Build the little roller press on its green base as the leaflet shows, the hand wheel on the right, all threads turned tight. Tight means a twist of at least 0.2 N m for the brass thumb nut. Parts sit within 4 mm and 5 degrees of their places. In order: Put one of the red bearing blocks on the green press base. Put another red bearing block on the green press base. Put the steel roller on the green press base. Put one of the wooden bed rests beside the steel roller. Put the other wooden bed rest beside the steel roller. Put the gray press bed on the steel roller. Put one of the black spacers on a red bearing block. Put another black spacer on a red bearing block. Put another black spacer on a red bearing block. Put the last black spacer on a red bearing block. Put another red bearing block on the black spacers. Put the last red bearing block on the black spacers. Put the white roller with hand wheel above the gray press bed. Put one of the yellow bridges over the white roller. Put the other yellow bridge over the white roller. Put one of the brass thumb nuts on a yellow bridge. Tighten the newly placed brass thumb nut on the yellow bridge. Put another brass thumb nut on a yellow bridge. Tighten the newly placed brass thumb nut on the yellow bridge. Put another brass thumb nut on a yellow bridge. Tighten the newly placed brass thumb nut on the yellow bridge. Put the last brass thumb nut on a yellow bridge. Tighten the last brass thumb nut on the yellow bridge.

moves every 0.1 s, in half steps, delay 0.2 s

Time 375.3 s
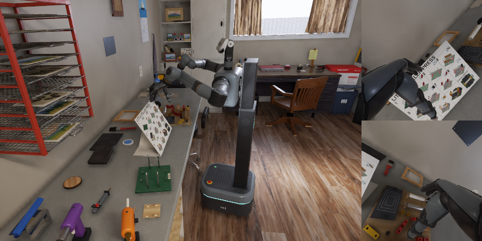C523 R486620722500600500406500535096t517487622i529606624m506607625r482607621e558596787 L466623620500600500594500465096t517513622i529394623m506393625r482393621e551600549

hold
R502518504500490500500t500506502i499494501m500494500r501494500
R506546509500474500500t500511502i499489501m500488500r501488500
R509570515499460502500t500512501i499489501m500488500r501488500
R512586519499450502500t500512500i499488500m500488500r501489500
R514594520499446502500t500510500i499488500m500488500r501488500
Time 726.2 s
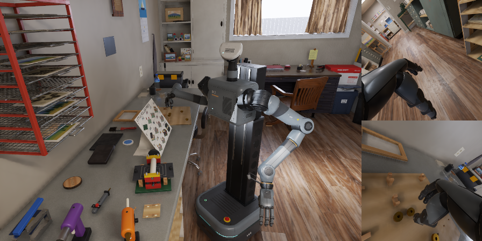C523 R473685745499600500441500581038t517519623i526574625m506574624r487540567e565654681 L601733470500600500518500598096t517513622i529394623m506393625r482393621e670642540

hold
hold
R496520502500488500500
R492538502500478500500
R493542500500478500500
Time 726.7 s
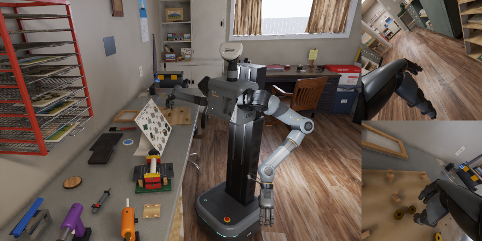C523 R472687745499600500438500579038t517519623i526574625m506574624r487540567e565654681 L601733470500600500518500598096t517513622i529394623m506393625r482393621e670642540

R497540501501482498500
R500534500500488500500
R501526498
R501516498500500500500
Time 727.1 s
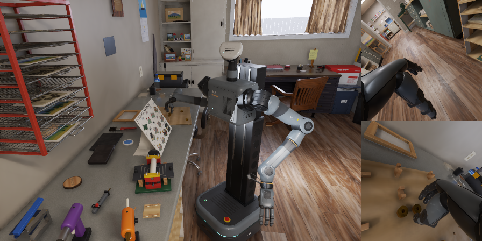C523 R471696746500600500428500569038t517519623i526574625m506574624r487540567e565654680 L601733470500600500518500598096t517513622i529394623m506393625r482393621e670642540

hold
hold
Rt500503500i500498500m500497500
R500500500500502500500t500505500i500495500m500495500
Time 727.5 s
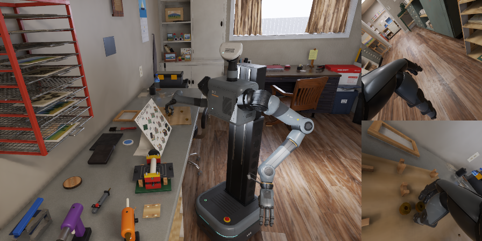C523 R472698745500600500428500569037t517520623i526574625m506573624r487540567e565655680 L601733470500600500518500598096t517513622i529394623m506393625r482393621e670642540

hold
R497500501500500500500t500504500i500495500m500495500
R499500502500498500500t500504500i500495500m500495500
R500500500t500504500i500495500m500495500
Rt500504500i500495500m500495500
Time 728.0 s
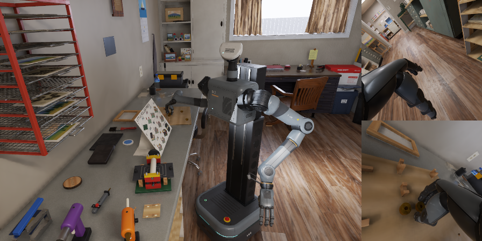C523 R471698746500600500428500570027t517524623i525568625m506568624r487540567e565655680 L601733470500600500518500598096t517513622i529394623m506393625r482393621e670642540

Rt500504500i500495500m500495500
Rt500499500i500500499m500495500
Rt500505499i500497499m500498499
Rt501517496i499492498m500494497r500500497
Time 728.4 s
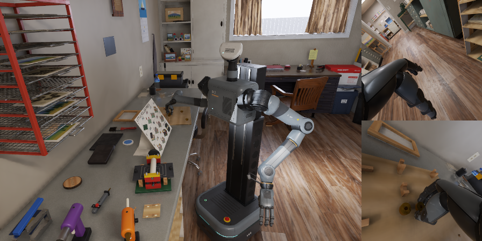C523 R471698746500600500428500569020t517526624i525564625m506562625r487540567e565655680 L601733470500600500518500598096t517513622i529394623m506393625r482393621e670642540

R500500500t502522493i499490497m500493496
R500492500m500492496r500500497
R500482500t503520494i499489497m500490496r500500497
R500472500i499488497r500500497
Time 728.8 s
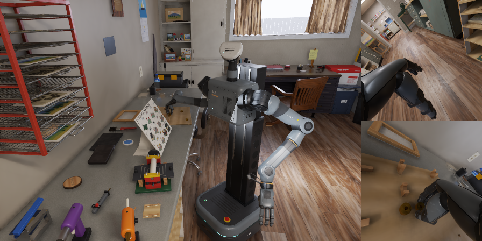C523 R472698745500600500428500569017t516529623i525564625m506562624r487540564e565655680 L601733470500600500518500598096t517513622i529394623m506393625r482393621e670642540

R500466500t502520494r500500497
R500460500t502521493i499487496r500500497
R500458500t502522493
R500472500t503522493m500489496r500501497
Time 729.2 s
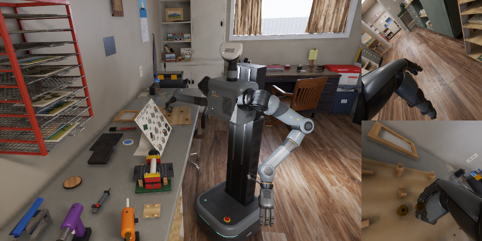C523 R472691745500600500428500569017t517529623i525563625m506561624r487540561e566653682 L601733470500600500518500598096t517513622i529394623m506393625r482393621e670642540

Rt503523492m500489495
hold
Rt503524492i499487495r500501499
R496496500
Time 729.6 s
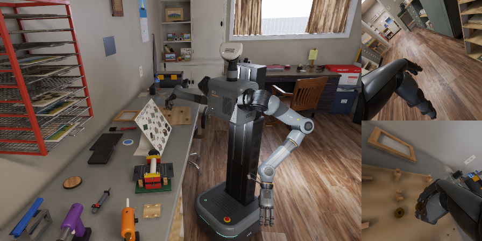C523 R472687745500600500428500569017t516529623i525563625m506561625r487541558e566652683 L601733470500600500518500598096t517513622i529394623m506393625r482393621e670642540

R480478490r500501499
R460460478500496500500i499487496m500489495
R439450462500484500500e470482526
R425448447500472500500t504525491
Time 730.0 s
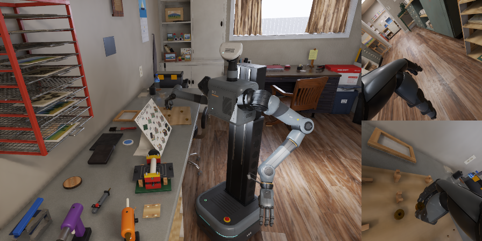C523 R467682743500600500427500568017t516529623i525563624m506561624r486542557e563651684 L601733470500600500518500598096t517513622i529394623m506393625r482393621e670642540

R420448435500464500500
R420448423500462500500
R423450415500460500500t504526491i499485495m500488494
R428454411500460500500t503527490i499484494m500487494
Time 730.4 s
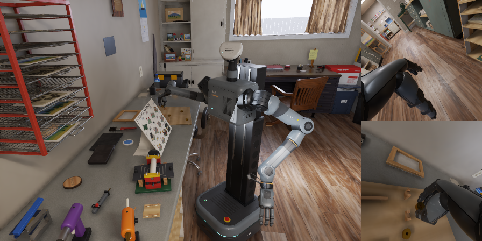C523 R452672732500600500414500551016t517529623i525563625m506561624r486543556e554646690 L601733470500600500518500598096t517513622i529394623m506393625r482393621e670642540

R432456407500462500500
R436458405500462500500
R439458400500462500500
R443462397500462500500e445476509
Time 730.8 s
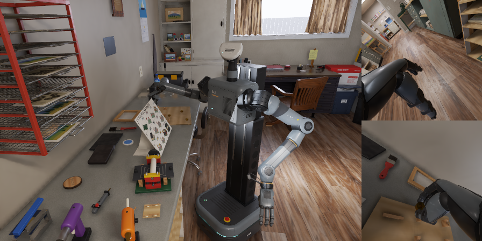C523 R436662712501600501403500524016t517529623i525563625m506561624r486543556e542642694 L601733470500600500518500598096t517513622i529394623m506393625r482393621e670642540

R450464394500462500500
R454466392498460499500
R457468390498460499500
R461468387500462500500
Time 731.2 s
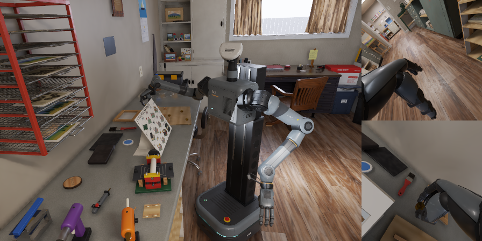C523 R424654689501600502400501494016t516529623i525563625m506561624r486543556e529637695 L601733470500600500518500598096t517513622i529394623m506393625r482393621e670642540

R465470385499462502500
R469474382497462501500
R474476381498462499500
R477478380498462499500e439466481
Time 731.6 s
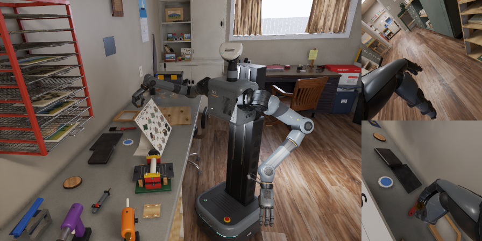C523 R415648664501600502406501465016t516529623i525563625m506561624r486543556e516632693 L601733470500600500518500598096t517513622i529394623m506393625r482393621e670642540

R482480379497460501500e441466478
R485482378497460501500
R491484377497462501500
R493486376497462501500
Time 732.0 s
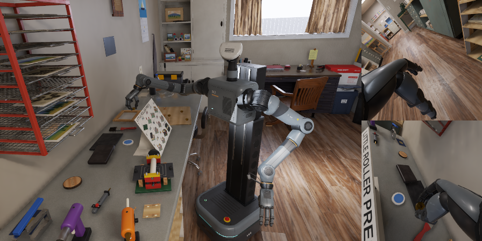C523 R410643637501600502421502439016t516529623i525563625m506561624r486543556e502625688 L601733470500600500518500598096t517513622i529394623m506393625r482393621e670642540

R498488377498462499500
R502490374497462501500
R506494375497462501500
R512496374497460501500
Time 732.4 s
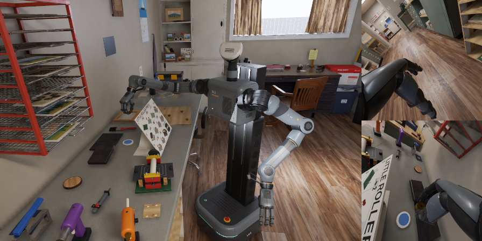C523 R409640611502600502442503419016t516529623i525563625m506561624r486543556e488620677 L601733470500600499518500598096t517513622i529394623m506393625r482393621e670642540

R516498374497460501500
R519500373497462501500
R524502376497462501500
R527504378497464501500
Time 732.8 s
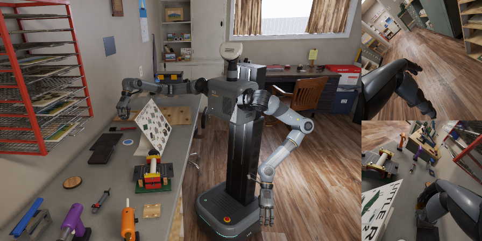C523 R411640583501600502469502405016t516529623i525563625m506561624r486543556e476622660 L601733470500600499518500598096t517513622i529394623m506393625r482393621e670642540

R531508381497478501500
R535510381
R540514384
R544516386t505528490i499485495
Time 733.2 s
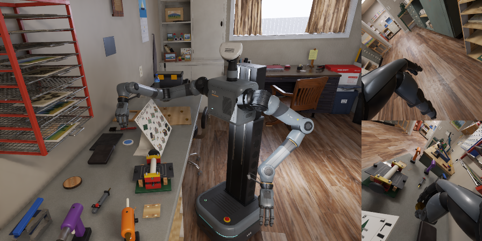C523 R417642556501600501489501401016t516529623i525563625m506561624r486543556e470624641 L601733470500600500518500598096t517513622i529394623m506393625r482393621e670642540

R547520388
R551524390
R554528392
R556532396498500503500
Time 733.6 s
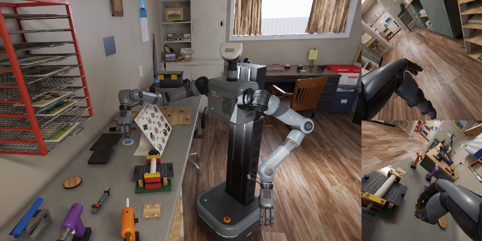C523 R428646528501600501489501401016t518529623i525563625m506561624r486543556e470626624 L601733470500600500518500598096t517513622i529394623m506393625r482393621e670642540

R560538401
R563544405
R563554412
R561560420
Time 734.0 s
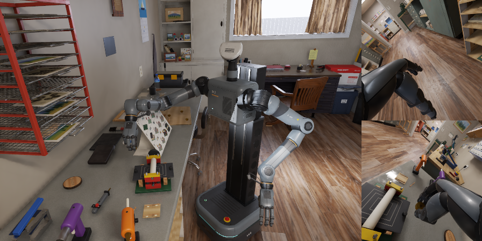C523 R440655506500600501490501401016t518529623i525563625m506561624r486543556e473629609 L601733470500600500518500598096t517513622i529394623m506393625r482393621e670642540

R550564441
R535562463
R517540484t502527490i499484494e508512495
hold
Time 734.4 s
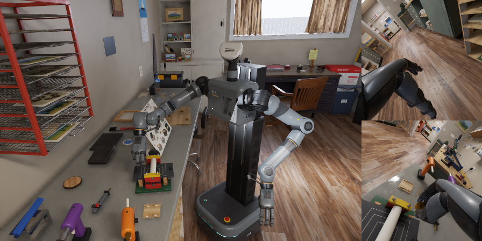C523 R451668492500600501489501401016t518529623i525563625m506561624r486543556e479633599 L601733469500600500518500598096t517513622i529394623m506393625r482393621e670642540

hold
R500500500498500499500
hold
hold
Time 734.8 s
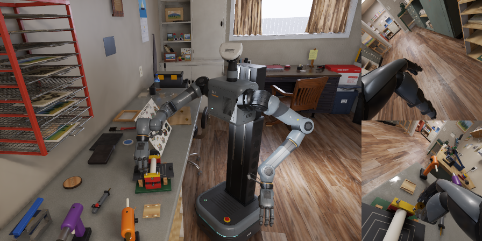C523 R451670491500600500489500401016t517529623i525563625m506561624r486543556e479634600 L601733470500600500518500598096t517513622i529394623m506393625r482393621e670642540

R501502498
R504504498
R504506498
R500508500
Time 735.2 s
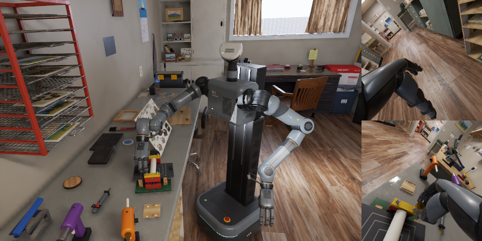C523 R452670491500600500489500401016t517529623i525563625m506561624r486543556e479634599 L601733470500600500518500598096t517513622i529394623m506393625r482393621e670642540

R499510502
R500508500
R500506500
R500504500
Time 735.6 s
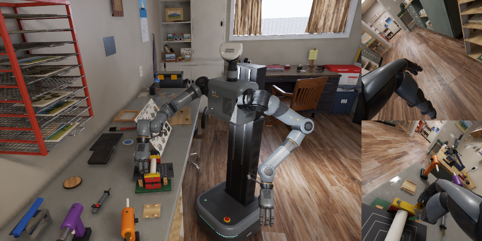C523 R452672490500600500489500401016t517529623i525563625m506561624r486543556e479635599 L601733470500600500518500598096t517513622i529394623m506393625r482393621e670642540

R500506500
R500508500
R502510501
R502508501
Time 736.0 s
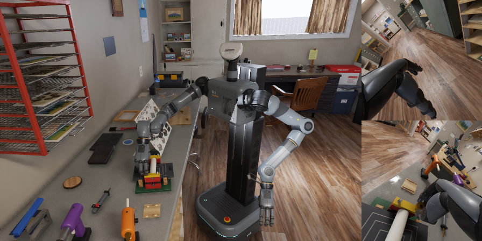C523 R452674490500600500489500401016t517529623i525563625m506561624r486543556e480635599 L601733470500600500518500598096t517513622i529394623m506393625r482393621e670642540

R500504500
hold
hold
Rt502514496i499492498m500494497
Rt500501500i500500501m500499500
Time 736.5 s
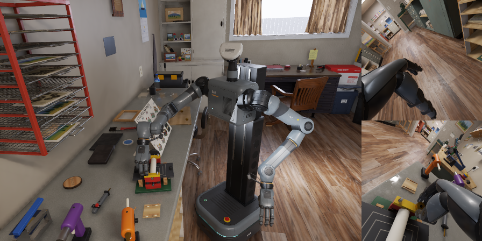C523 R452675490500600500489500401019t517527624i525564625m506562625r486543556e480636599 L601733470500600500518500598096t517513622i529394623m506393625r482393621e670642540

Rt500499500i500501500m500501500
Rt500499500i500501500m500502500
Rt500499499i500502499
R502504501t500498500i500503500m500503500
Rt500495500i501507500m500508500r500499504
Ri500505500m500509500r500498506
Rt500498500m500506500r500498507
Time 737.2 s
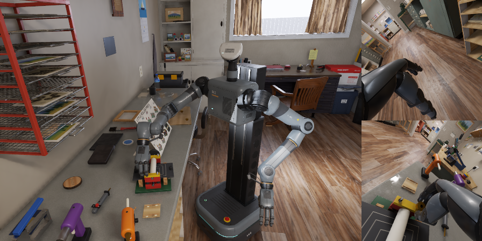C523 R452675491500600500489500401026t517524623i525568625m506566624r487542557e480636599 L601733470500600500518500598096t517513622i529394623m506393625r482393621e670642540

Rm500501500r500499506
R506498490
R518496471t500501500r500500503
R521496461
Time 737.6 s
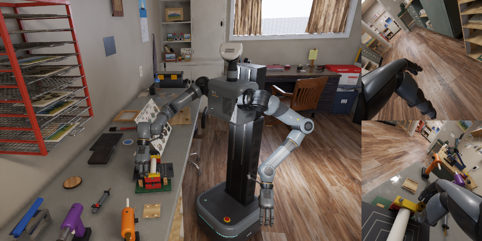C523 R453675490500600500489500401032t517522623i526571625m506571624r487540565e480636599 L601733470500600500518500598096t517513622i529394623m506393625r482393621e670642540

R513496459
R497498463t501508499
R478500470t499509499
R464500485t498508499
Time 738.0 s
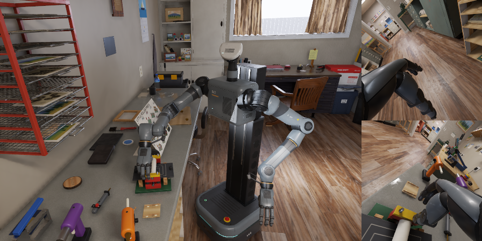C523 R456675483501600500489500401037t518517624i526571625m506571624r487540567e483633591 L601733470500600499518501598096t517513622i529394623m506393625r482393621e670642540

R458500503
R465502519t497501500
R478502529t498498500
R493502535t498495501
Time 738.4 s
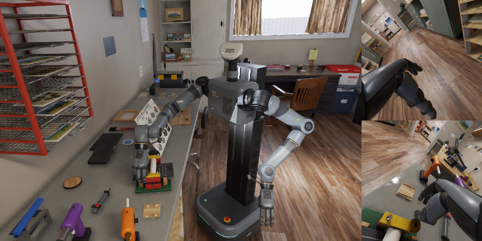C523 R449675481501600500489500401025t518530622i526571625m506571624r487540567e484630587 L601733469500600500518500598096t517513622i529394623m506393625r482393621e670642540

R509502536t499492502
R527502526t500489502
R540502508t503489502
R543500491t505493501
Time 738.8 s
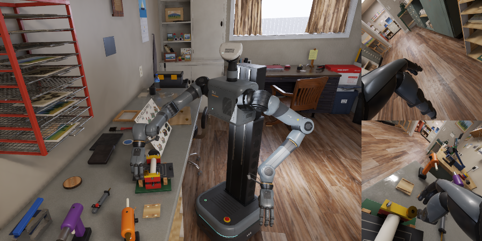C523 R448675487500600500489500401025t512529623i526571625m506571624r487540567e481634595 L600733469500600500518500598096t517513622i529394623m506393625r482393621e670642540

R537500474t507498501
R521500466t507504500 L503502499
R499500464t505508500
R480500471t502511499
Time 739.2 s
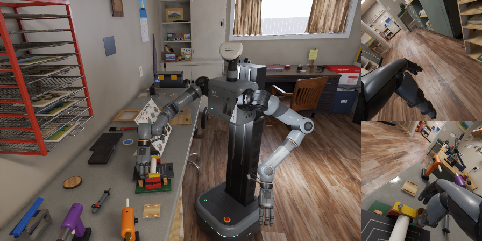C523 R455675485500600500489500401041t516513625i526571625m506571624r487540567e483634593 L601733470500600499518501598096t517513622i529394623m506393625r482393621e670642540

R467500485t499510499
R461500502t497507499 L497498501
R464500518t496503499 L497498501
R474502531t495500499 L497500501
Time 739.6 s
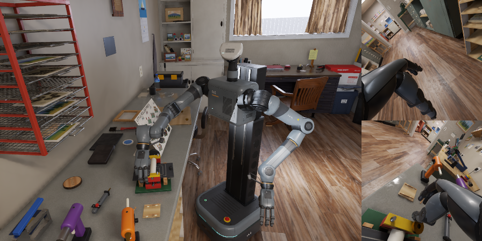C523 R451675479501600500489500401028t521527623i526571625m506571624r487540567e484630586 L601733470500600500518500598096t517513622i529394623m506393625r482393621e670642540

R493502538t496496500 L497500501
R511504535t497492501
R527504526t499489502
R539502510t502488503e495514523 L504498500
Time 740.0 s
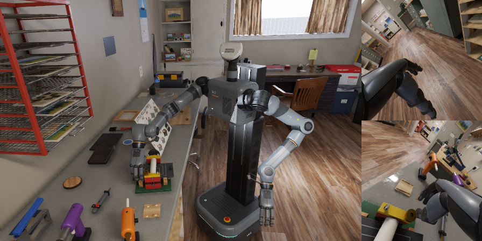C523 R448675486500600500489500401022t514532621i526571625m506571624r487540567e481633593 L600733470500600500518500598096t517513622i529394623m506393625r482393621e670642540

R546500490t505491502e501506505
R538500476t507497501
R525500463t507503500
R501500463t505508500 L501502498
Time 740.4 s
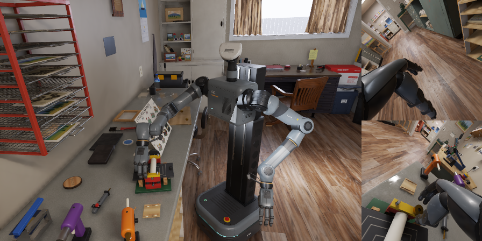C523 R453675487500600500489500401040t513514624i526571625m506571624r487540567e482634595 L600733470500600499518501598096t517513622i529394623m506393625r482393621e670642540

R481500470t502511500
R467500485t500511499
R460500504t497508499 L497500501
R465500519t496504499
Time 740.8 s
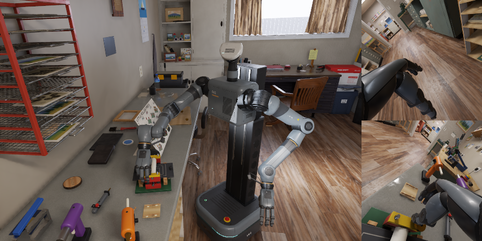C523 R452675479501600500489500401031t522523624i526571625m506571624r487540567e484630587 L601733469500600500518500598096t517513622i529394623m506393625r482393621e670642540

R474502531t495500500 L496498502
R491504537t495496500 L497498501
R509504536t496492501
R527504526t498488502
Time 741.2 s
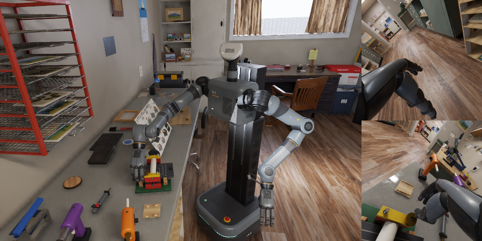C523 R447675484500600499489499401020t517534622i526571625m506571624r487540567e482631591 L601733470500600500518500598096t517513622i529394623m506393625r482393621e670642540

R540502511t501487502
R545502492t504489502 L504500500
R537500474t507496501
R522500464t507502501
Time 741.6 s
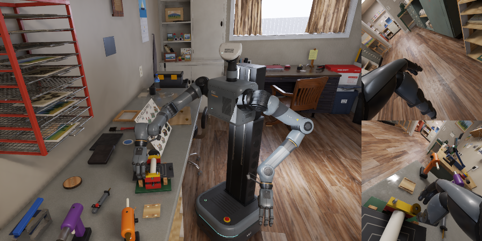C523 R451675488500600500489500401035t511519623i526571625m506571624r487540567e481635596 L600733470500600499518500598096t517513622i529394623m506393625r482393621e670642539

R502500462t506508500
R484500469t503512499 L500500500
R467500485t500513499
R460500504t497510499 L497500501
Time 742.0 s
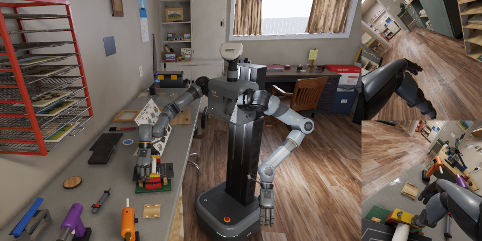C523 R455675481501600500489500401040t521514624i526571625m506571624r487540567e484632588 L601733470500600500518500598096t517513622i529394623m506393625r482393621e670642540

R462500519t496505499
R474502531t495501500
R491504537t495497500 L497498501
R510504534t496493501
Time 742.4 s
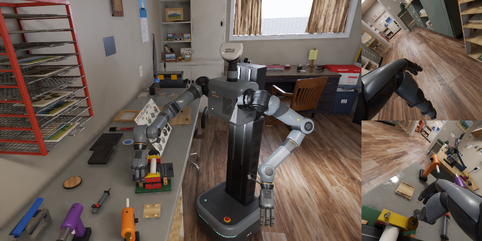C523 R448675481500600500489500401024t520530622i526571625m506571624r487540567e483630589 L601733470500600500518500598096t517513622i529394623m506393625r482393621e670642540

R528504527t498489502
R539502512t501487502 L502500501
R545502492t504489502e502506504 L504500500
R539500475t507496501
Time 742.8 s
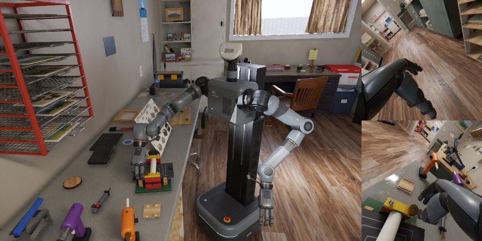C523 R449675488500600500489500401028t510526623i526571625m506571624r487540567e481635596 L600733470500600500518500598096t517513622i529394623m506393625r482393621e670642540

R523498462t508502501
R502500462t507508500 L501502498
R484500469t503512500
R470500484t500512499
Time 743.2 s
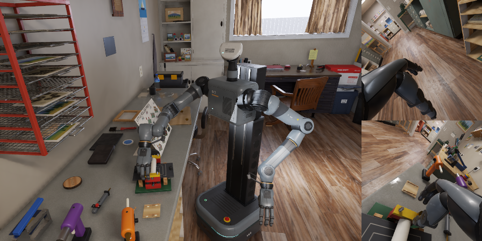C523 R455675483500600500489500401042t518512624i526571625m506571624r487540567e483633590 L601733470500600499518501598096t517513622i529394623m506393625r482393621e670642540

R460500504t497509499 L497498501
R464502518
R474502531t496500500
R491502537t496497500 L497500501
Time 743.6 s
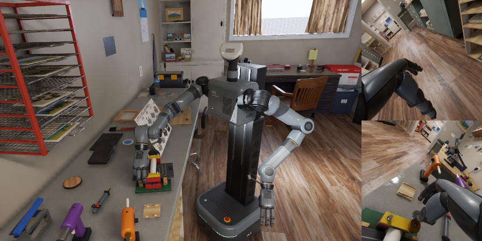C523 R450675480501600500489500401026t521528623i526571625m506571624r487540567e484630587 L601733469500600500518500598096t517513622i529394623m506393625r482393621e670642540

R510504537t496492501
R524504529t497487502
R538504518t499480504
R545504504501500498500t500474505 L503498502
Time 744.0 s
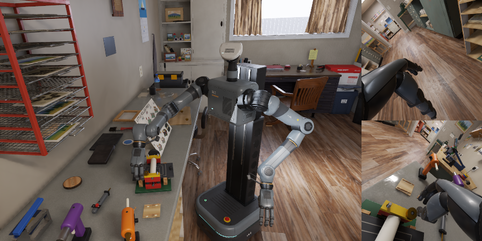C523 R449675486500600499489499401013t513542619i526571625m506571624r487540567e481633595 L600733469500600500518500598096t517513622i529394623m506393625r482393621e670642540

R545504488t506468506
R540504477t511466507
R526504473t516466506 L505498503
R510506476t520469505 L506498501
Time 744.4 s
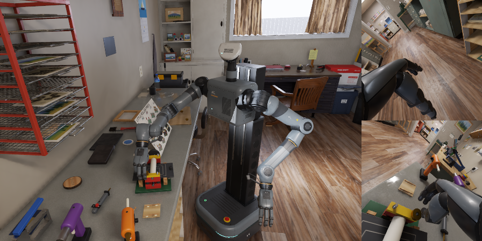C523 R451675484499600499489499401019t503535619i526571625m506571624r487540567e482633592 L600733469500600500518500598096t517513622i529394623m506393625r482393621e670642540

R495508485t523474503 L506498501
R486508501t524480502
R483510520t519486501
R489510538t516488500 L499500502
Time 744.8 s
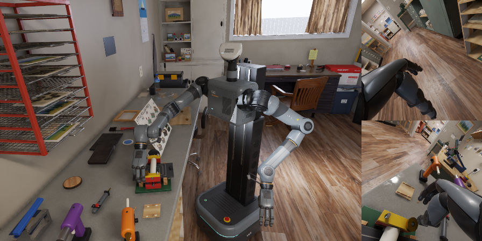C523 R449674479500600499491499400038t510516624i526571625m506571624r487540567e485629586 L601733469500600500518500598096t517513622i529394623m506393625r482393621e670642540

R500512549t512487500
R518512551t510484500
R537510551t508477501e482532560 L499496502
R547508543t507469503
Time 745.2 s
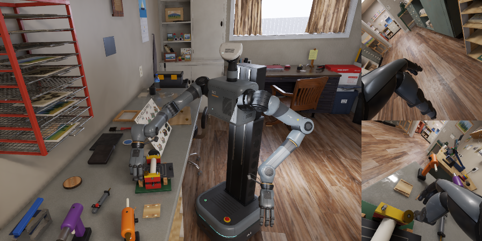C523 R446674485499600498490498401020t520534621i526571625m506571624r487540567e481633593 L601733469500600500518500598096t517513622i529394623m506393625r482393621e670642540

Rt509462504
R535516516t512461503
R508504498t498499500 L503500499
Rt492516500
